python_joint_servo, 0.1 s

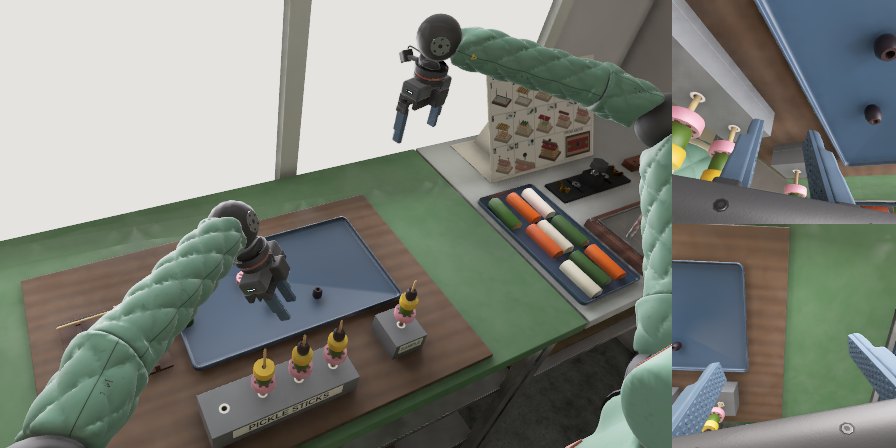R joints 131 50 -112 95 -64 98 -138, 762 -337 1198, 0 0 -100, 0 -100 0, 110. L joints 117 40 -115 106 138 -77 90, 669 96 1000, -40 -29 -87, 60 -80 -1, 36. Torso joints 543. Base. Camera 208 533 1809, 48 -56 -67, -68 -72 12
right.servo_j([2.282, 0.880, -1.953, 1.660, -1.126, 1.713, -2.415])
right.gripper.move(0.110)
left.servo_j([2.040, 0.701, -2.000, 1.854, 2.413, -1.341, 1.569])
left.gripper.move(0.036)
torso.move(0.543)
base.move(0.000, 0.000, 0.000)

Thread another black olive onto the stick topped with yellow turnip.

right.servo_j([2.281, 0.881, -1.954, 1.662, -1.126, 1.711, -2.415])
left.servo_j([2.007, 0.611, -1.995, 1.806, 2.419, -1.281, 1.596])
torso.move(0.544)
